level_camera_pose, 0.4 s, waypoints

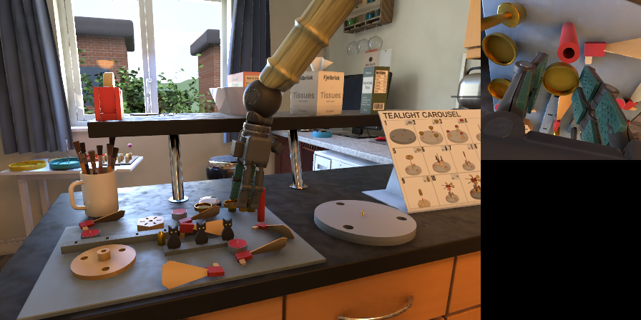R 10 234 682, -17 98 -5, 31 0 -95, 43. Base. Camera 311, 0 21 98, 100 0 0
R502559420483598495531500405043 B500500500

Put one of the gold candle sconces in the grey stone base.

R511553400486599491550500414033
